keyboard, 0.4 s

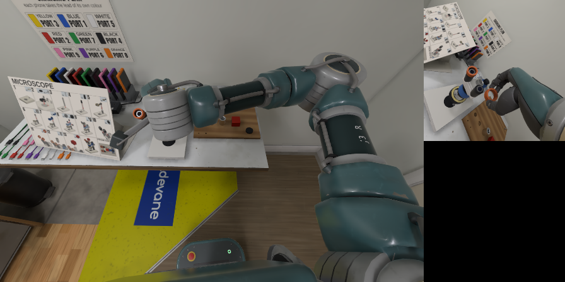R -143 327 347, -1 89 45, -56 -38 74, 25, tips 15 25 124, 24 66 126, 5 64 125, -10 43 56, -22 42 51. Base. Head -6 55. Camera 621, 0 82 58, 100 0 0

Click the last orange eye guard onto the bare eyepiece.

> a25 f14 w5 i4 e8 j5 x15
